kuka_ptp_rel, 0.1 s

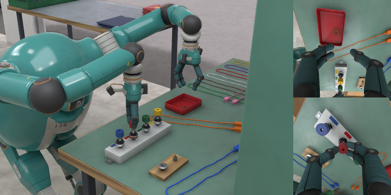R joints 128 39 -69 101 102 -97 -47, 437 29 99, 0 0 -100, -75 66 0, 16, tips 0 -16 144, 12 18 146, -12 16 145. L joints 151 104 -105 118 -70 93 43, 427 349 126, 0 0 -100, 100 2 0, 40, tips 0 29 145, 12 -28 146, -12 -28 146. Torso joints 325. Base. Camera 1192 -771 704, -60 68 -42, 75 66 0

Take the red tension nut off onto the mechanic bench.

R: PTP_REL {A1 -0.88, A2 -0.19, A3 1.12, A4 0.19, A5 -0.72, A6 -0.67, A7 -11.07}
R: GRIP(0.9)
L: GRIP(39.9)
